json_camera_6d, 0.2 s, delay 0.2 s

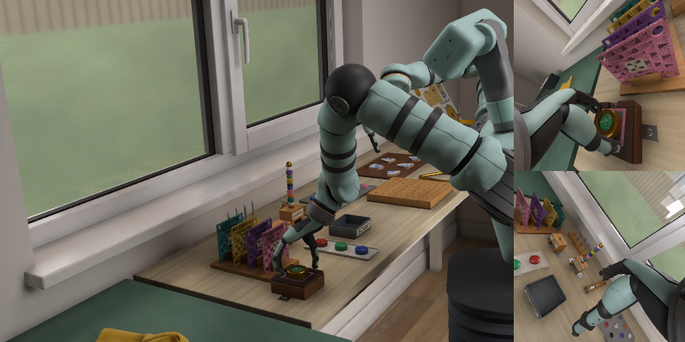R 269 -58 1688, 7 96 26, -95 -2 31, 81, tips 13 -10 103, 18 89 104, 3 90 105. L 89 207 1381, 8 96 25, 98 -12 16, 63, tips 13 -2 104, 17 -77 105, 4 -78 105. Base. Camera 622, -7 -96 -26
{"right": {"position": [0.269, -0.058, 1.688], "rotation": [-0.300, 0.265, -0.916, -0.952, -0.017, 0.306], "gripper": 0.081, "thumb": [0.013, -0.010, 0.103], "index": [0.018, 0.089, 0.104], "middle": [0.003, 0.090, 0.105]}, "left": {"position": [0.089, 0.207, 1.381], "rotation": [-0.184, -0.234, 0.955, 0.980, -0.118, 0.160], "gripper": 0.063, "thumb": [0.013, -0.002, 0.104], "index": [0.017, -0.077, 0.105], "middle": [0.004, -0.078, 0.105]}, "base": [0.000, 0.000, 0.000]}

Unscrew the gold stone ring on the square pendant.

{"right": {"position": [0.268, -0.057, 1.687], "rotation": [-0.300, 0.266, -0.916, -0.952, -0.016, 0.307], "gripper": 0.081, "thumb": [0.013, -0.010, 0.103], "index": [0.018, 0.089, 0.104], "middle": [0.003, 0.090, 0.105]}, "left": {"position": [0.086, 0.208, 1.381], "rotation": [0.636, -0.245, 0.732, 0.769, 0.115, -0.629], "gripper": 0.064, "thumb": [0.013, -0.001, 0.104], "index": [0.017, -0.077, 0.105], "middle": [0.004, -0.078, 0.105]}, "base": [0.000, 0.000, 0.000]}
